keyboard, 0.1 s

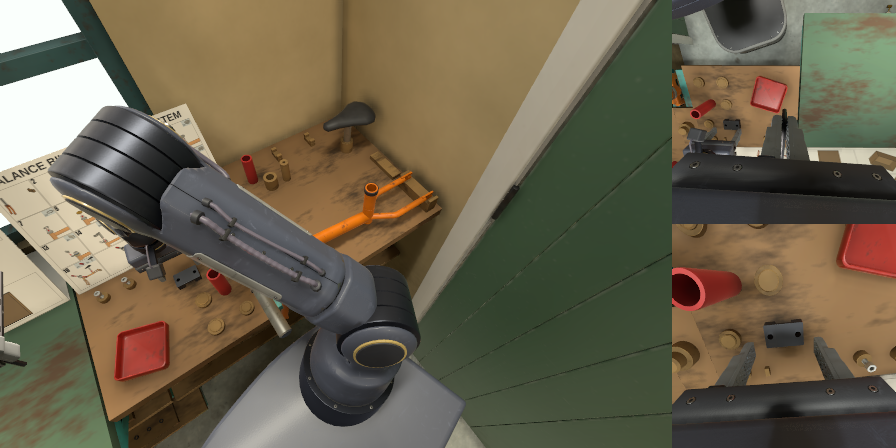R -359 671 322, 0 100 0, -85 0 -53, 70. L -423 431 86, 0 100 0, -87 0 -50, 5. Base. Camera 1512, 0 83 55, 100 0 0

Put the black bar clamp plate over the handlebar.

R> f3 L> x5
